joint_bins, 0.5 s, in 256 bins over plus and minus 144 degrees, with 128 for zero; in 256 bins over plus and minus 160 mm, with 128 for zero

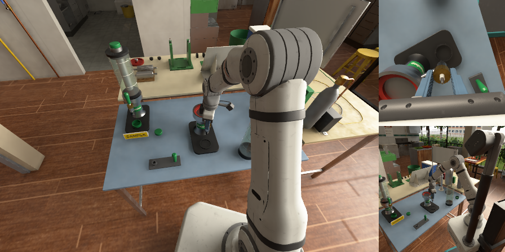R joints -25 30 107 0 43 -66, 526 218 945, 0 0 -100, -100 -3 0, 32. Torso joints 516. Base. Camera -2 170 1544, 63 17 -76, 26 -96 0

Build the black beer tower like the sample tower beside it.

128 128 128 128 128 182 0 128 128 128 128
